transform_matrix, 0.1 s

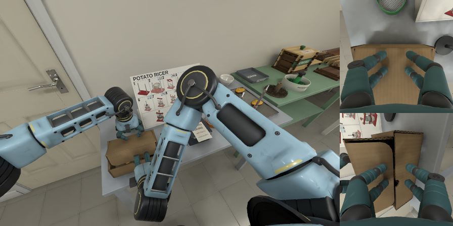R 402 -25 87, 82 -4 -57, -57 2 -82, 34, tips 19 -25 131, 19 25 131, -19 25 131, -19 -24 131. L 535 -9 126, 18 -2 -98, -5 -100 1, 36, tips 19 26 131, 19 -26 131, -19 -26 131, -19 26 131. Base. Head -22 44. Camera 130 -31 608, 67 -27 -70, -37 -93 0
right matrix: -0.048 -0.571 0.820 0.402 -0.999 0.025 -0.042 -0.025 0.004 -0.821 -0.571 0.087; gripper: 0.034; thumb: 0.019 -0.025 0.131; index: 0.019 0.025 0.131; middle: -0.019 0.025 0.131; ring: -0.019 -0.024 0.131
left matrix: 0.983 -0.050 0.176 0.535 -0.048 -0.999 -0.016 -0.009 0.177 0.007 -0.984 0.126; gripper: 0.036; thumb: 0.019 0.026 0.131; index: 0.019 -0.026 0.131; middle: -0.019 -0.026 0.131; ring: -0.019 0.026 0.131
base: 0.000 0.000 0.000
head: -0.383 0.768

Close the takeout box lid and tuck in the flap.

right matrix: -0.048 -0.581 0.813 0.397 -0.999 0.023 -0.043 -0.025 0.006 -0.814 -0.581 0.079; gripper: 0.036; thumb: 0.019 -0.026 0.131; index: 0.019 0.026 0.131; middle: -0.019 0.026 0.131; ring: -0.019 -0.027 0.131
left matrix: 0.983 -0.055 0.174 0.532 -0.054 -0.998 -0.013 -0.008 0.174 0.003 -0.985 0.117; thumb: 0.019 0.027 0.131; middle: -0.019 -0.025 0.131
